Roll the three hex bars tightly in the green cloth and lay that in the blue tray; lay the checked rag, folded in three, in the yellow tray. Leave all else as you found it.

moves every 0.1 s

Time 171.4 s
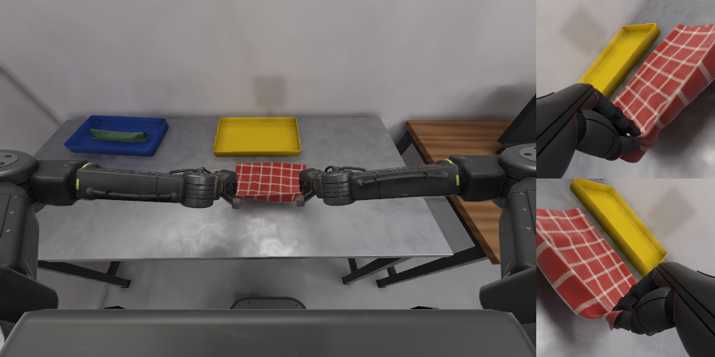C555 R523636333499600505476495597000t512533606i518542605m504539606r490538602l476540592e598565294 L467635332500600505475504403000t512469605i519459605m503460606r490462602l477460592e390567294 E500554

R499540457497499499500e498526495 L500541455497500500500
R500540457497500499500e498527494 L500541456497500500500
R500537459497500500500 L501539458497501501500
R500527470498500500500 L501528469
R500515482
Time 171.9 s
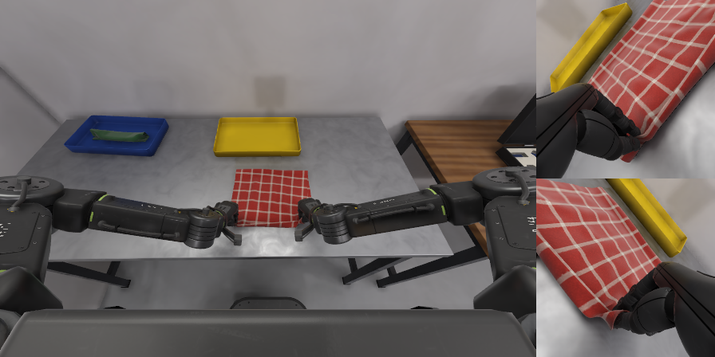C555 R523651317500600501476499597000t512533606i518542605m504539606r490538602l476540592e597575291 L467651315499600501475501403000t512469605i519459605m503460606r490462602l477460592e391578291 E500554

L500506492
hold
hold
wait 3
L501499499
hold
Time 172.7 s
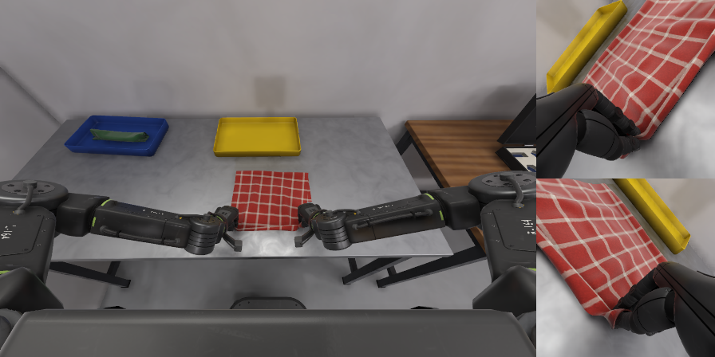C555 R523653316500600500475500597000t512533606i518542605m504539606r490538602l476540592e597576291 L467653313499600500474500403000t512469605i519459605m503460606r490462602l477460592e391579290 E500554

hold
hold
R504499499500498500500 L504499494500497500500
R508499498500495500500 L509499489500495500500e510507506
R512499497500493500500 L513499485500493500500e514511507
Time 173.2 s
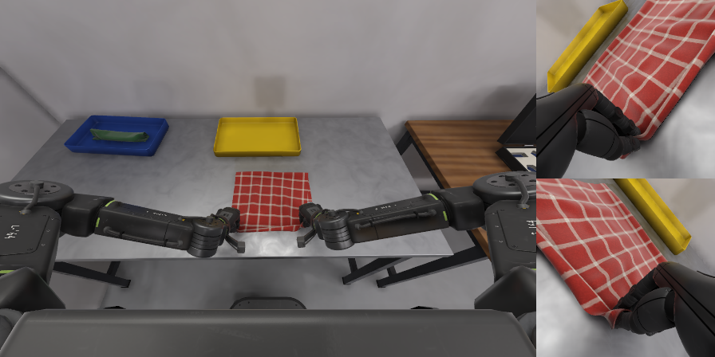C555 R524653315500600500473500596000t512533606i518542605m504539606r490538602l476540592e599576290 L469653312499600500478500403000t512469605i519459605m503460606r490462602l477460592e393581291 E500554

R513500497500493500500 L514500484500493500500e516513507
R510500497500495500500 L510500488
hold
L502499497
R500499499
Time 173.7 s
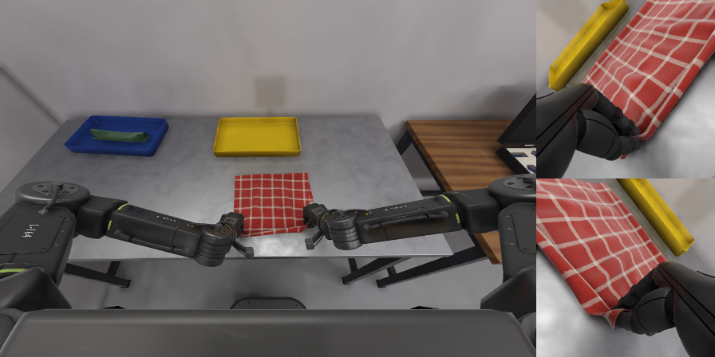C555 R527653315500600500467500595000t512533606i518542605m504539606r490538602l476540592e602574288 L472653308499600500483500402000t512469605i519459605m503460606r490462602l477460592e396584292 E500554

hold
hold
Rt502518494i499490496m500497498r499502500l500501500 Lt502484494i498507497m500504497r500497500l499499500
Rt501505498i500501500m499507500r499507500l499507501 Lt501496497i499496500m500494499r499491501l498492501
Rt501490499i500513501m500517500r499519501l499519500 Lt501509499i499485501m500486500r498479502l498482501
Rt500485499i500517500m500518500r499519500l500520500 Lt501513500i499485500m501481500r499480500l500481500
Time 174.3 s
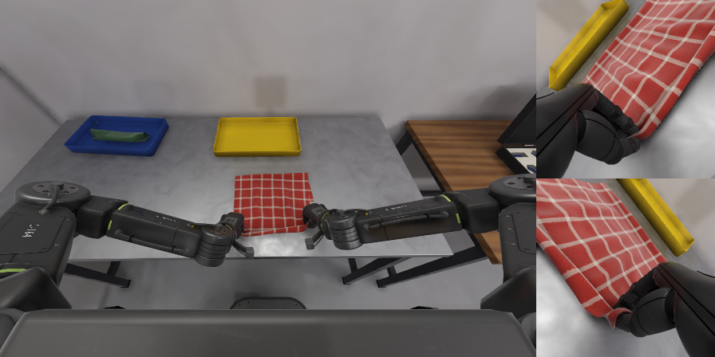C555 R527653315500600500467500595006t512530605i518549606m503549606r488550603l475552593e602574288 L472653308499600500483500402007t513472604i519452607m503451606r488448604l475448593e396584293 E500554

Rt501483499i500517499m500512499r500514500l501514499 Lt500514501i499483499m500485500r501487499
Rt500491500i500509499m500508500r501507499l502506499 Lt500508500i499490499r502494498l501494499
Rl501503499 Lt500503500r501498499l501497499
Ll501498500
Rl500501500
Ri500499500
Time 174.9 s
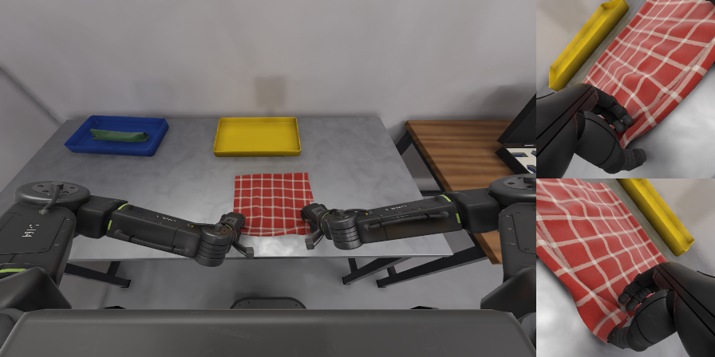C555 R527653315500600500467500595031t513518605i518561605m503560605r489561602l477563592e602574288 L472653308499600500483500402030t513483605i517439605m503440605r490439602l477437592e396584292 E500554

R500490499 L500490499
R500474500 L501473500e500481510
R501461504t500495500i500505500m500505500r500505500l500505500 L502461506t500505500i500495500m500495500r500495500l500495500e503462521
R504457512500502500500 L504458517500501500500e504455523
R507461520500503500500 L506462529500502500500t500504500e505458519
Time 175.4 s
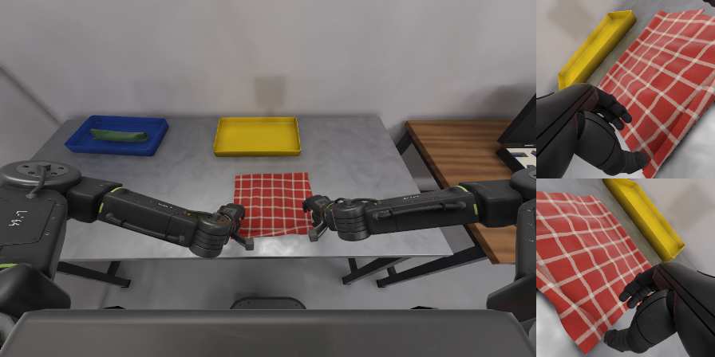C555 R528641317500600500468500595038t513514605i518565605m503565606r489565602l477567592e604568287 L473641312500600500482500402038t513486605i517435605m503435605r489435602l477433592e397575297 E500554

R508468526500504500500 L508469540500503500500r500498500e502466513
R507477524 L508477537500503499500e503475509
R504486516500502499500 L505486525
hold
hold
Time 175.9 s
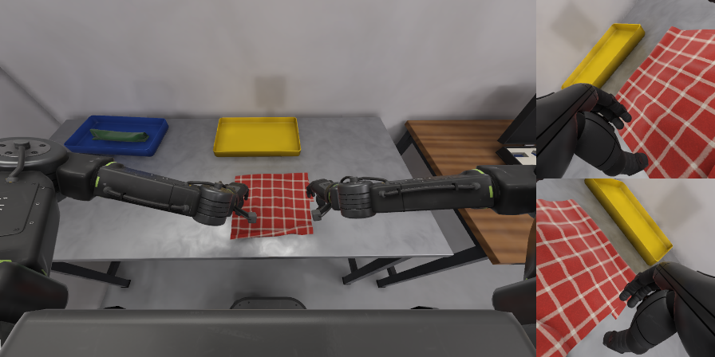C555 R530634324500600500472500596040t512513605i518565605m503565605r489566602l477568592e605561287 L475634322500600500479500402040t513487605i517434605m503435605r489434602l477433592e398566300 E500554

hold
hold
B501500500
B507501500
B517503500
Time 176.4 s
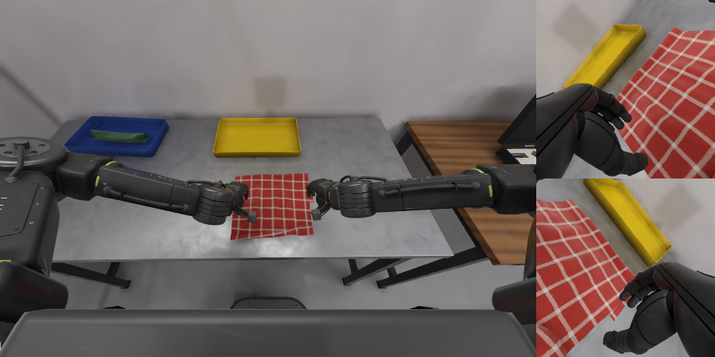C554 R530634325500600500472500596040t512513605i518565605m503565605r489566602l477568592e605561288 L475634323500600500479501402040t513487605i517434605m503435605r489434602l477433592e398566301 E500554

B529504500
B539505500
B545506500
B546507500
B544507500
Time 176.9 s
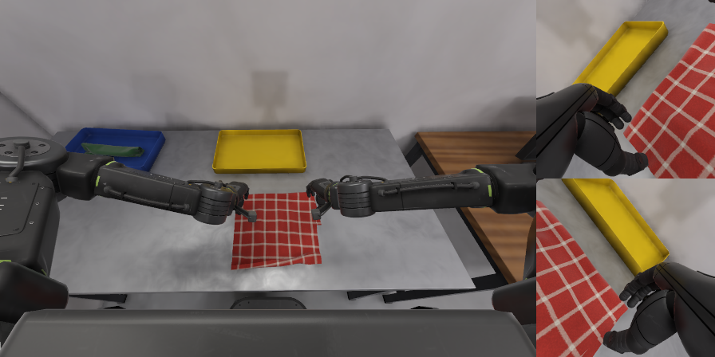C555 R530634324501600500472500596040t512513605i518565605m503565605r489566602l477568592e605561284 L475634322500600500479500402040t513487605i517434605m503435605r489434602l477433592e398566297 E500554

R500498496 B539506500
B531504500
B520503500
hold
hold
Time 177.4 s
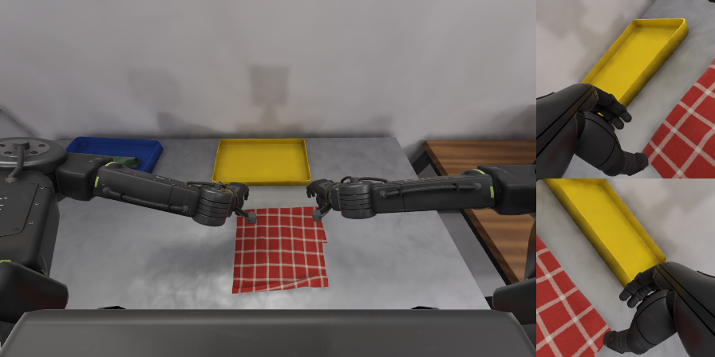C555 R530634323501600500472500596040t512513605i518565605m503565605r489566602l477568592e606561285 L475634321500600500479500402040t513487605i517434605m503435605r489434602l477433592e398565299 E500554

hold
hold
hold
hold
hold
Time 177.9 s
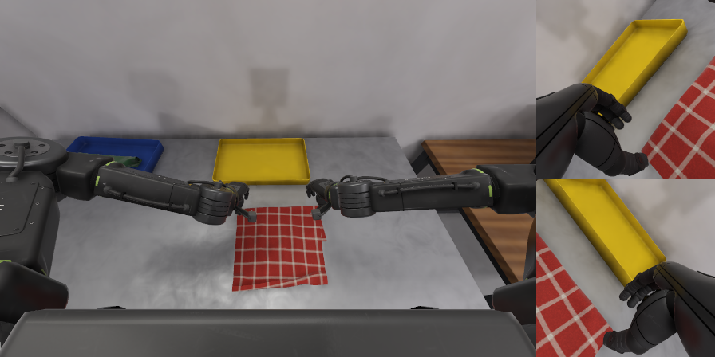C555 R530634325501600500472500596040t512513605i518565605m503565605r489566602l477568592e605561287 L475634323500600500479500402040t513487605i517434605m503435605r489434602l477433592e398566300 E500554

hold
R500502498 L500502498
R502517498 L501517498
R503534499 L501534499
R504543499 L502543499e509526499
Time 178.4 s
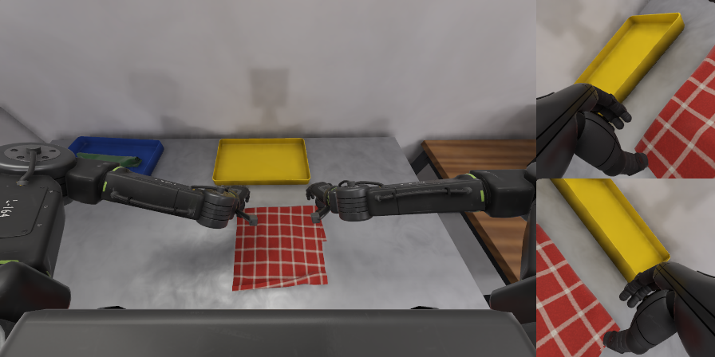C555 R531639325501600500472500596040t512513605i518565605m503565605r489566602l477568592e605564288 L476639323500600500479500402040t513487605i517434605m503435605r489434602l477433592e399569301 E500554

R504543498 L501543499e510524499
R502537498 L500537498e508520499
R501529497 L500529498
R500518498 L499518498
hold
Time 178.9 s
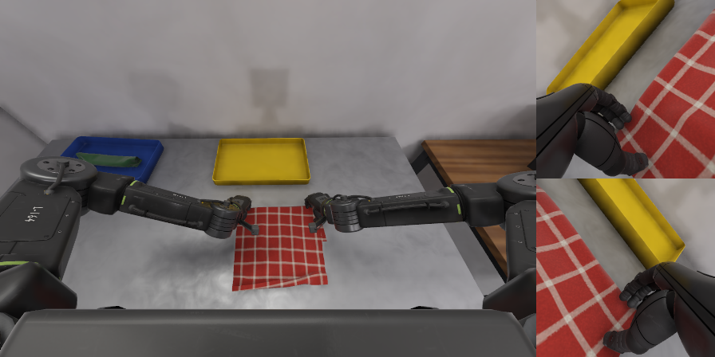C555 R532653324501600500472500596040t512513605i518565605m503565605r489566602l477568592e603572287 L476653322500600500479500402040t513487605i517434605m503435605r489434602l477433592e402576300 E500554

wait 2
L500500499
hold
R500500499
R500501499 L500501499
R500502499t500507500i500495500m500495500r500495500l500495500 Lt500494500i500505500m500505500r500505500l500504500
R500503499 L500502499
Ri500495500m500495500r500495500l500495500 Li500505500m500505500r500505500
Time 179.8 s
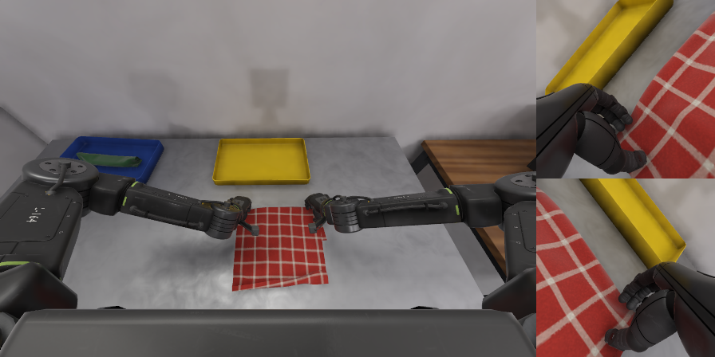C555 R532654325501600500472500596032t512517605i518561605m503561605r489562602l477563592e602572288 L476654323501600500479500402032t512484605i517439605m503439605r489438602l477436592e402577300 E500554

R500502500t501506500i500495500m500494500r500495500l500495500 Lt500495500i500505500m500505500r500505500l500504500
Rt501506500i500495500r500495500l500495500 Li500505500m500505500r500505500l500504500
Ri500495500m500494500r500495500l500495500 Lt500495500i500505500m500505500r500505500l500504500
Rt500506500i500495500m500494500r500495500l500495500 Lt500495500i500505500m500505500r500505500l500505500
Rt500506500i500495500m500494500r500495500l500495500 Lt501494500i500505500m500505500r500505500l500505500
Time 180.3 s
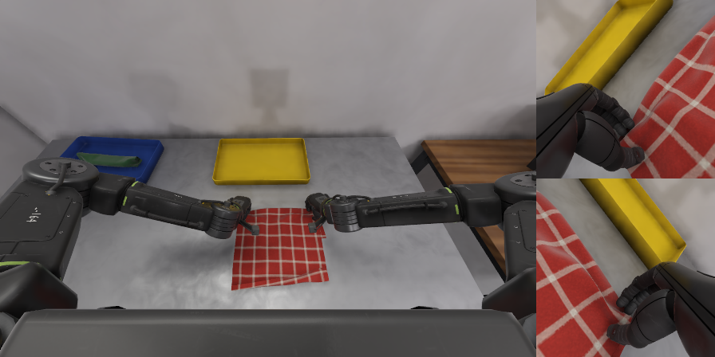C555 R531654325501600500472500596019t512522605i518554605m503553606r489554602l476556592e602572288 L476654323501600500479500402021t512480605i517446605m503446605r489445602l477442592e402577301 E500554

Rt500506500i500495500m500494500r500495500l500495500 Lt501494500i500505500m500505500r500505500l500505500
Rt501507500i500494500m500494500r500495500l500495500 Lt501494500i500505500m500505500r500505500l500506500
Rt501507500i500494500m500494500r500495500l500495500 Lt500494500i500505500m500506500r500505500l500506500
R500502499t501508499i500494500m500494499r500495500l501494500 Lt500494500i500506500m500506500r500505500l500506500
Rt500508499i500494500m500493499r500495500l501494500 Lt500493500i500506500m500506500r500505500l500506500
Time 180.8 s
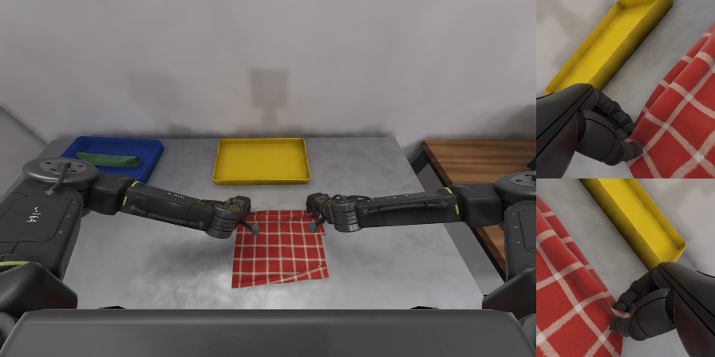C555 R531654325501600500472500596005t513529605i518547606m503546606r489546602l477548592e602572288 L476653323501600500479500402009t512474605i518452606m503453606r489453602l476451592e402577301 E500554

Rt500508499i500493499m500493499r500495500l500494500 Lt500494499i500507499m500506499r500505500l500506500
Rt500502499i500492498r500495500l500495500 L499502499t500497499i500508499m500507499r500505500l501506500
Rt500506498i499495498m500497498r500494500l500495500 Li500507498m500507499r500505500l501506499
R501502499t501513496i499492497m501496498 Li500507498r500505500
Rt502519494i499491496m501495497 Lt501492498i499503499m500501499
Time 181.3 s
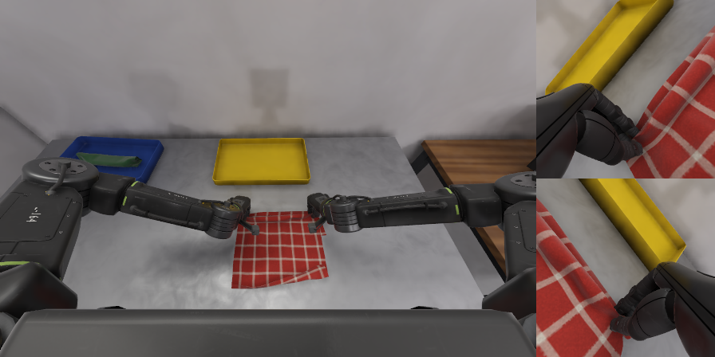C555 R531653325500600500472500596001t512529605i518542605m503543606r489539602l477540592e602572288 L476653323501600500479500402003t512474605i518458606m503460606r489461602l477460591e402577300 E500554

Rt502521493i499490496m501494497 Lt501485496i499505498m501502498l500501500
Lt502480494i499508497m501503498
Lt502481493i499509496
hold
Lm500505497
Lt502482494
hold
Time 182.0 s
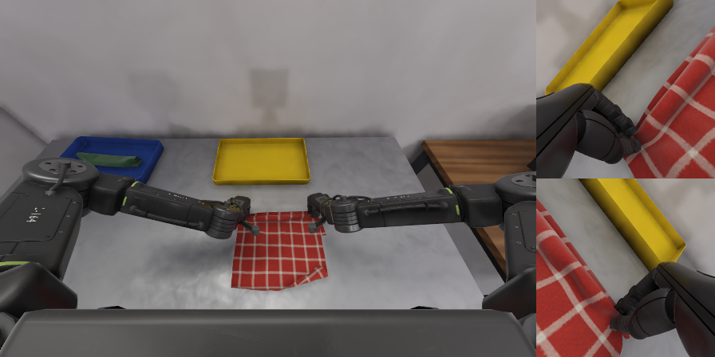C555 R531653325500600500472500596000t513530605i519542605m504544606r489539602l477540592e602572288 L476653323501600500479500402001t512471605i517456606m503458605r489462602l477460591e402577300 E500554

hold
R500479498 L499479498
R500457496 L499457497e492475503
R500438495 L500438496e489464504
R499431494m500493497 L499431495e489460503
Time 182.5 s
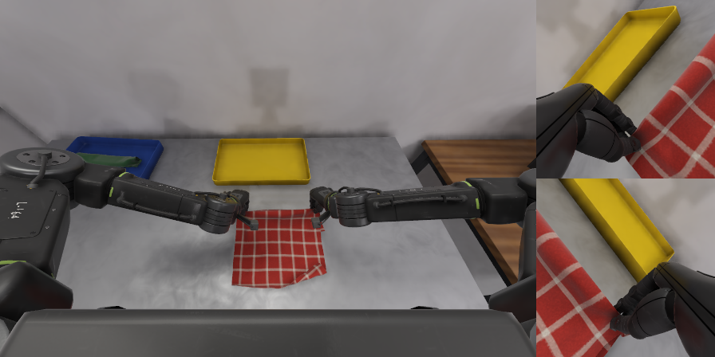C555 R532641324500600500472500596000t513530605i519542605m504544606r489538602l477540592e605567286 L476641322501600500479500402000t513470605i517456606m503458605r489462602l477460591e400571300 E500554

R498429496501500500500 L498429497500501501500e490453503
R496429501 L495429502501501501500e494438504
R492431509502501501500t502521493 L492431510502501500500e492433498
R488434517504501501500 L488434519504501500500e487440490
R484438525505501502500 L483438527505501499500e481453481
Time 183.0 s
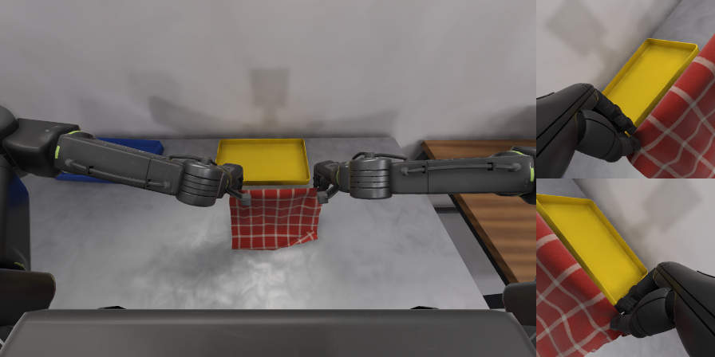C555 R529614327499600503473496596000t513530606i519543606m503544607r489538602l477540592e608553285 L473614326501600503478503402000t513470605i517456606m503458605r489462602l477460591e395549300 E500554

R481442532506500502500 L480442533507501499500e478465477
R478444536507500502500m501492496 L478444537507501498500e478473475
R477446538508501502500 L477446540508501498500
R478448540508501502500e478474518 L478448543508501498500
R480451543508501502500 L479451545508501498500
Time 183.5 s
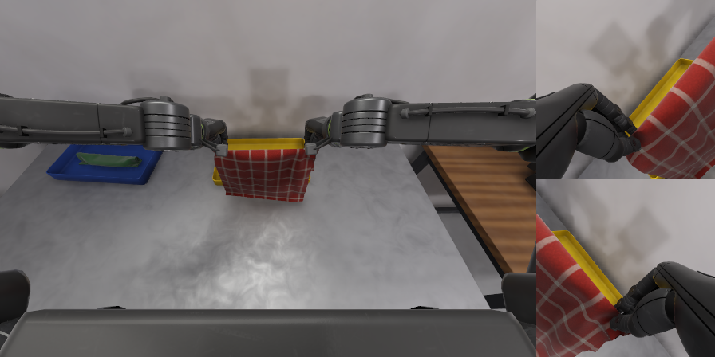C555 R522593341497599512474488596000t513530606i519543606m504544607r489538602l477540592e602542291 L466593340503599512477512403000t513470605i517456606m503458605r489462602l477460591e387538291 E500554

R482457549507501502500 L482457551507500499500
R485465555506500502500 L485465556506500499500
R490476562t502521492 L489476563
R494486567503500501500e472497520 L493486567
R497494569 L497493569
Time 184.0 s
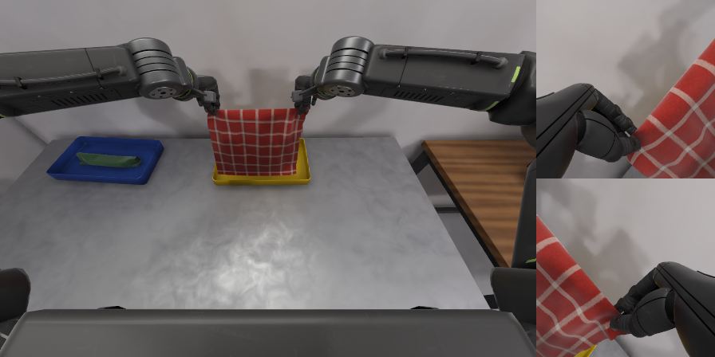C555 R516580367495598518474482595000t513530606i519543606m504544607r489538602l477540592e592537299 L460580367505598518477518405000t513470605i517456606m503458606r489462602l477460591e389535292 E500554

R499498570 L498497569
R500501570 L499501569
R500504567 L499504566e539509530
R500512554 L500513554e536511526
R501521538 L500521538
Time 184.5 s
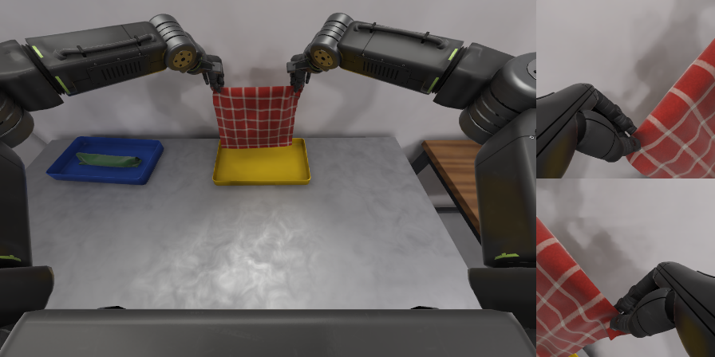C555 R515581393495598518474481595000t513530606i519543606m504543607r489538602l477540592e577540307 L460582392505598518477518405000t513470605i517456606m503458606r489462602l477460591e403537302 E500554

R502529522 L500528522
R502530511 L501530511
R502524504 L501523504
L501513501
hold
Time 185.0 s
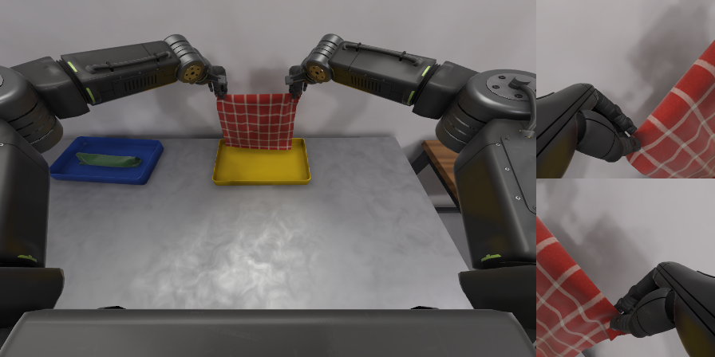C555 R515591398495598519475480595000t513530606i519543606m504543607r489538602l477540592e573546309 L460591397505598519477519405000t513470605i517456606m503458606r489462602l477460591e407542306 E500554

R500502499
L500500498
hold
hold
hold
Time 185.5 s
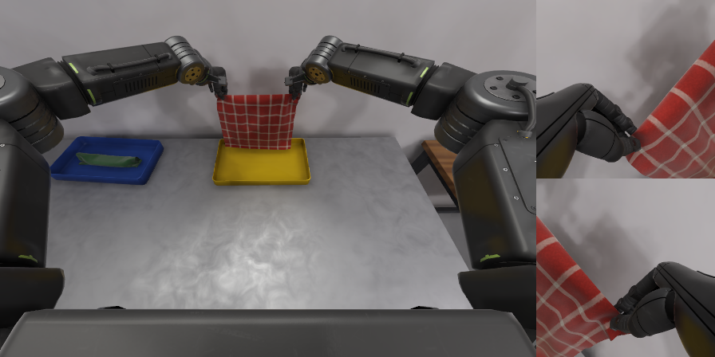C555 R515591398495598519475480595000t513530606i519543606m504543607r489538602l477540592e573546310 L460591397505598519477520405000t513470605i517456606m503458606r489462602l477460591e407542306 E500554

hold
hold
hold
hold
hold
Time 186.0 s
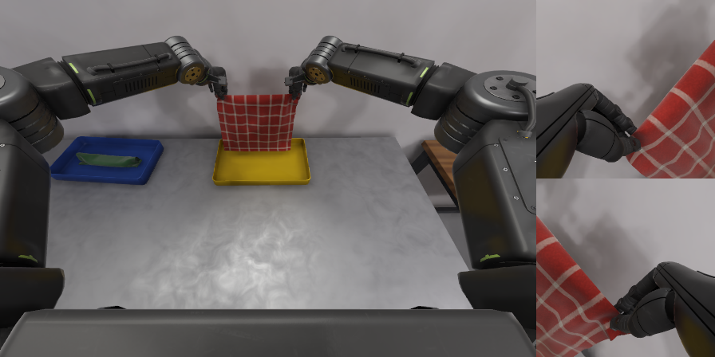C555 R515591398495598519475480595000t513530606i519543606m504543607r489538602l477540592e573546310 L460591397505598519477520405000t513470605i517456606m503458606r489462602l477460591e407543306 E500554

hold
hold
hold
hold
hold
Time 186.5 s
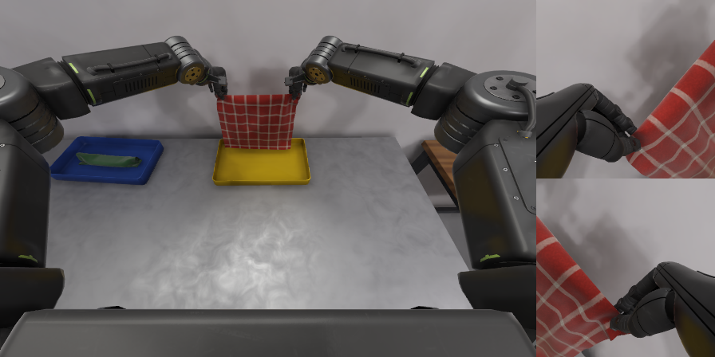C555 R515591398495598519475480595000t513530606i519543606m504543607r489538602l477540592e573546310 L460591397505598519477520405000t513470605i517456606m503458605r489462602l477460591e407542306 E500554

hold
hold
hold
hold
hold
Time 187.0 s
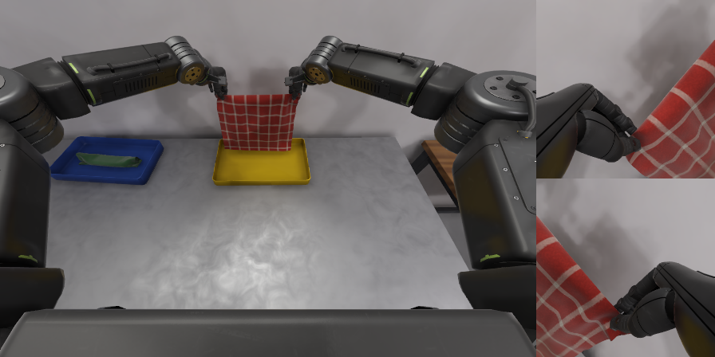C555 R515591398495598519475480595000t513530606i519543606m504543607r489538602l477540592e573546310 L460591397505598519477520405000t513470605i517456606m503458606r489462602l477460591e407543306 E500554

hold
hold
hold
hold
hold
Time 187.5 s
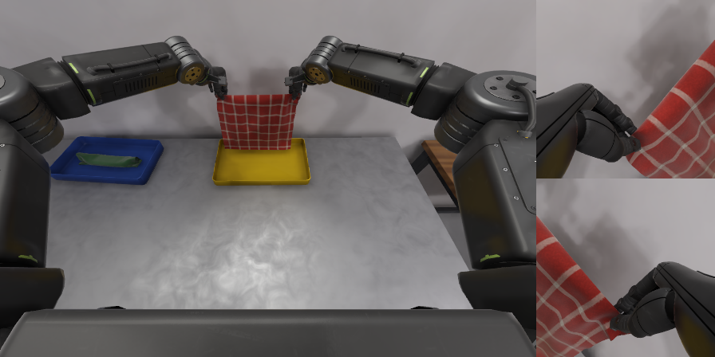C555 R515591398495598519475480595000t513530606i519543606m504543607r489538602l477540592e573546310 L460591397505598519477520405000t513470605i517456606m503458606r489462602l477460591e407543306 E500554

hold
hold
hold
hold
hold
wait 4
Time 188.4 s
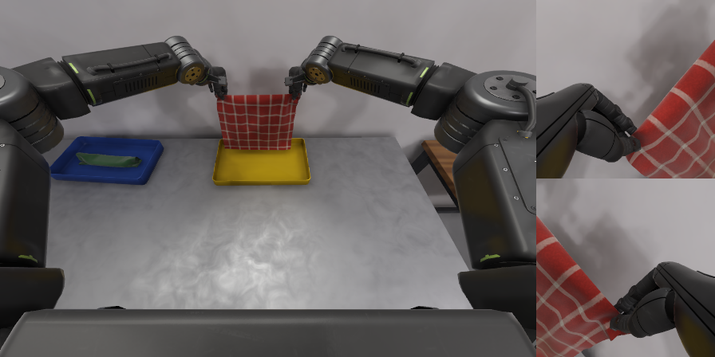C555 R515591398495598519475480595000t513530606i519543606m504543607r489538602l477540592e573546310 L460591397505598519477520405000t513470605i517456606m503458606r489462602l477460591e407543306 E500554

R501515491e502504500 L501518490
R501531482499500500500e507508498 L502535481
R502540469498500500500e515512495 L502545469498501500500
R502540460497500500500 L501543460497501500500
R501538454496500499500 L501540454496501501500e481515490
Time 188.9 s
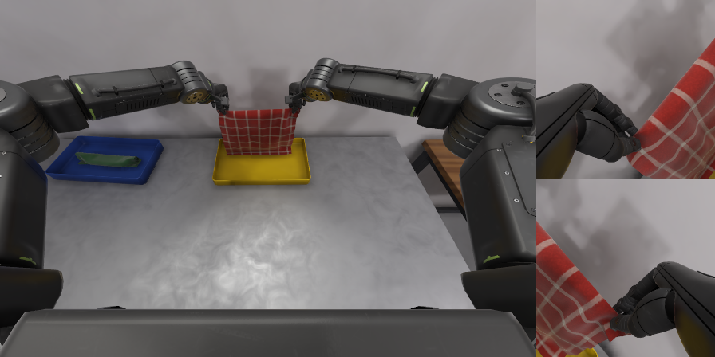C555 R516601390495598518475482595000t513530606i519543606m504543607r489538602l477540592e578548308 L460602390504598518476518405000t513470605i517456606m503458606r489462602l477460591e403546304 E500554

R501537451496500499500 L501538451496500501500e481514489
R501537450495500499500 L501537450496500501500e483513489
R501538450495500499500e511512495 L501538451496500501500e485515489
R501537451495500499500e515522491 L501537451496500501500
R501537456e512523492 L501537456496500501500
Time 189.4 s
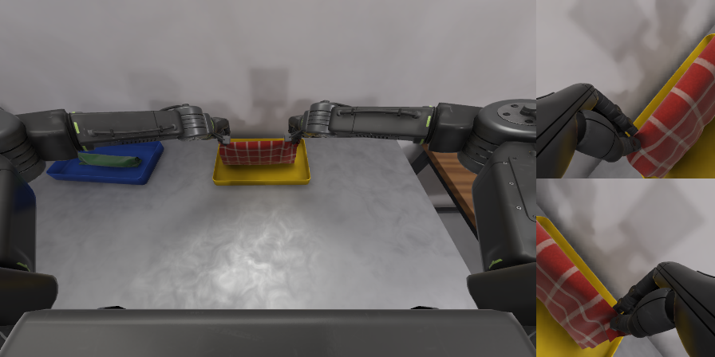C555 R516616373497599513475487596000t513530606i519543606m504543606r489538602l477540592e585554305 L460617373503599514476514404000t513470605i517456606m503458605r489462602l477460591e395553300 E500554

R500536479501500500500 L501536478500500499500
R500536506505500502500 L500534505505500498500
R500536527508500503500 L499534525509500498500
R500536537510500503500 L499534536511500497500
R501536540512500503500 L499534539511500497500
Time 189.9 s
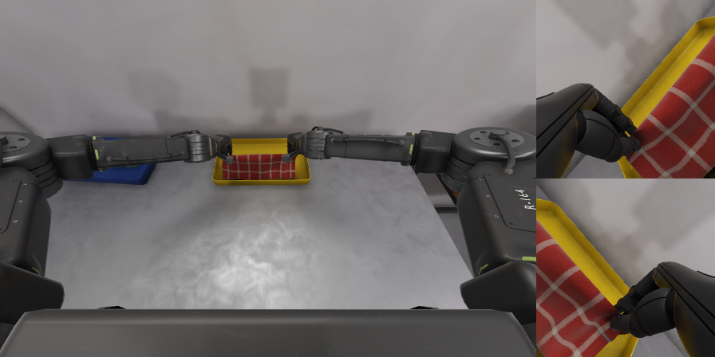C555 R516632373495598518475481595000t512530606i519543606m504543607r489538602l477540592e584566304 L460633372505598519477519405000t513470605i517456606m503458606r489462602l477460591e397564300 E500554

R500535540512500503500 L500533538511500497500
R500534535511500502500 L499532533510500498500
R501533530508500502500e471530502 L499532529509500498500e525532506
R501532524e471525502 L499531524e526528505
R501529519503500501500e473521502 L500528518
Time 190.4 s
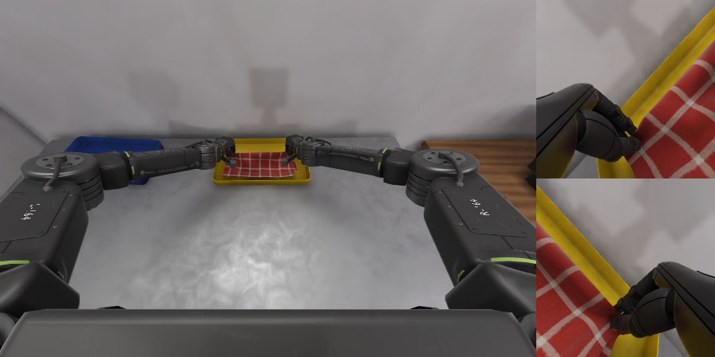C555 R516646387492595530476469592000t512530606i519542606m504543607r489538602l477540592e574579305 L460646386508595530477531408000t513470605i517456606m503458606r489462602l477460591e405577302 E500554

R500520512 L500520511
R501510506
hold
hold
hold
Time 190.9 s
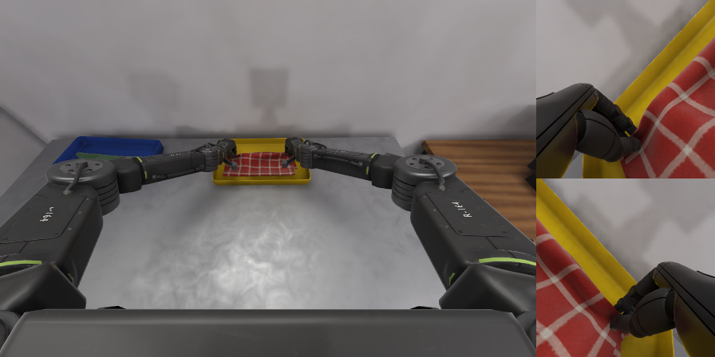C555 R516651391491595531476468592000t512530606i519542606m504543606r489538602l477540592e570582305 L460651389508595532477533408000t513470605i517456606m503458606r489462602l477460591e409581303 E500554

hold
R500500499t502518494i498492497m500495497r500502500l500502500 Lt501486495i500508497m501503498r500498500l499498501
Rt501507497i499502500m500503499r500507500l498507501 Lt501496498i500499500m500495500r500493500l498492501
Rt500494499i499513500m500511500r499518500l498517501 Lt500507500i500486501m500487500r498480502l499484501
Rt500489499i500516500m500513499r499518500l500516500 Lt500512500i500486500m500484500r499482500l500483500
Rt500486499i500516498m500512499r501513500l501512499 Lt499514500i500485499r501487500
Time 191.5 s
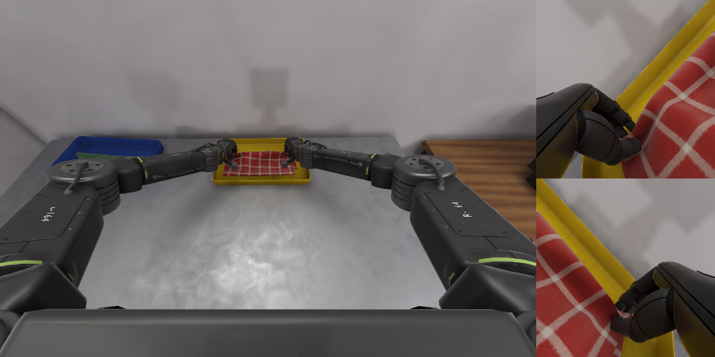C555 R516651391491595531476468592008t512529605i518548606m503550606r489550602l475551593e569582305 L460651389508595532477533408009t513471604i518449606m503450605r488449604l475449593e409581302 E500554

Rt500488499i500509499m500508499r501507500l501506499 Lt499512500i500494499r501494499l501494499
Rt501490500i500503500m500504500l501505499 Lt500510500l501496499
Rm500501500 Lt500509501
R500489499t500494500i500499500 L500489499
R501470499t500495501 L500470499t500507501
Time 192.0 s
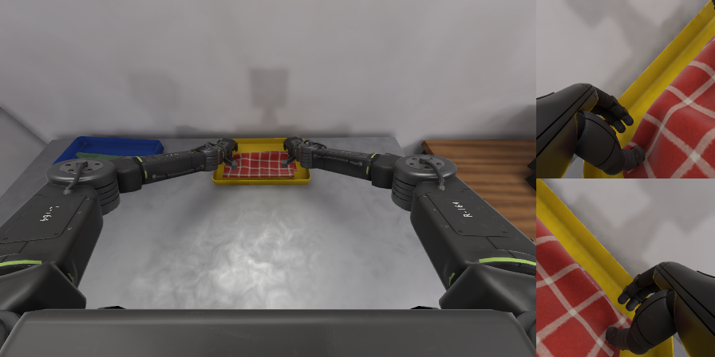C555 R516650390491595531476468592031t513517604i518560605m503560605r489560602l477562591e570582305 L460650389508595532477533408030t513483604i518440605m503440606r489440603l477439592e409580302 E500554

R505454493499501499500t500497501 L497454493499500501500
R513449481497501499500t500503501e532461500 L493448482497499501500t500497500e475458499
R522454469494502499500t500505500e539461494 L488453470494499502500t500495500
R530463459492503498500t500505500e543463488 L484462461492498502500t500495500
R534470454490503498500e544467482 L481470456490498502500t500497500
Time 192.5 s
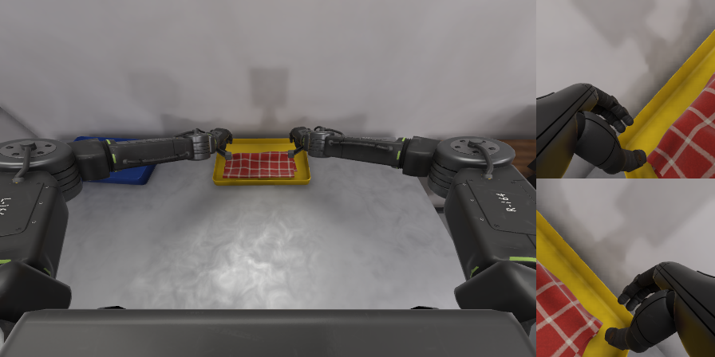C555 R521633383493596527478472593029t513518604i518559605m503560605r489560602l477562591e583569304 L457633382506596528478528407030t513483605i518440605m503440606r489440603l477438591e399566301 E500554

R536474451490503498500e543470478 L479474454489497502500t500498500
R536476450489503498500 L478475453489497502500
R537477449489503498500 L478476453489497502500
R537476450489503497500 L479476452489498502500
R537476450489504497500 L479476452488498502500
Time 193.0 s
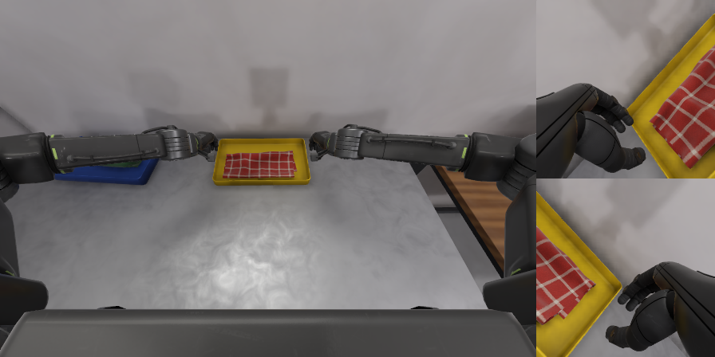C555 R536623363497599515481485597028t513519604i518559605m503560605r489560602l477562591e600558293 L448623363503599515482515403028t513481605i518440605m503440606r489440603l477438591e386555291 E500554

R536476450489504497500 L479476452488498502500
R536477450489504498500e532481462 L479476453489497502500e478481470
R530481458490502498500e525484466 L483480460491498502500
R519488472 L489487474
L494494487496500501500
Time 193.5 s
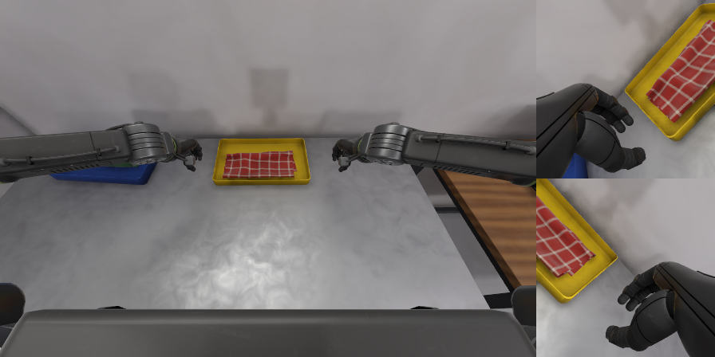C555 R548615347500600503485497599028t513519604i518559605m503560605r489560602l477562591e612551279 L441615348500600503484503401028t513481605i518440605m503440606r489440603l477438591e377549281 E500554

L498498496
R501499499
hold
hold
hold
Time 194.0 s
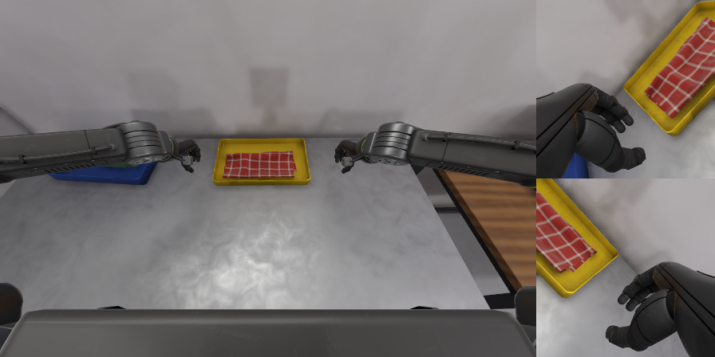C555 R549615345500600500485500599028t513519604i518559605m503560605r489560602l477562591e612551278 L440615346500600500484500401028t513481605i518440605m503440606r489440603l477438591e377548280 E500554

hold
hold
hold
hold
hold
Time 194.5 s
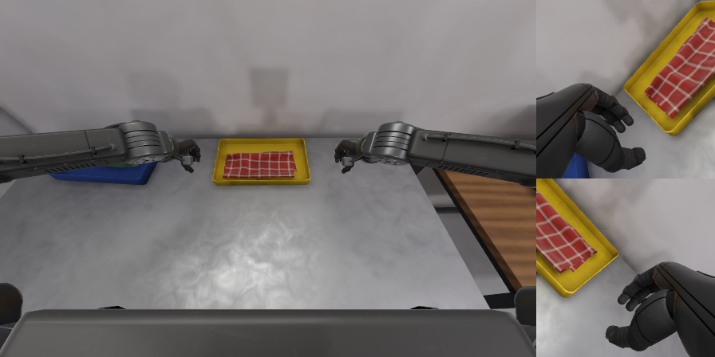C555 R549615345500600500485500599028t513519604i518559605m503560605r489560602l477562591e612551278 L440615346500600500484500401028t513481605i518440605m503440606r489440603l477438591e377548280 E500554

hold
hold
hold
hold
hold
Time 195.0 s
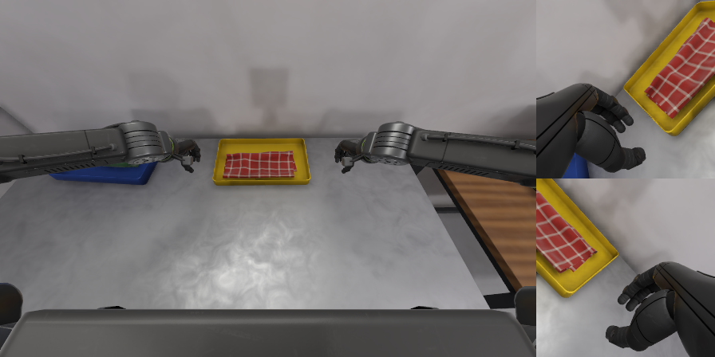C555 R549615345500600500485500599028t513519604i518559605m503560605r489560602l477562591e612551278 L440615346500600500484500401028t513481605i518440605m503440606r489440603l477438591e377548280 E500554

done
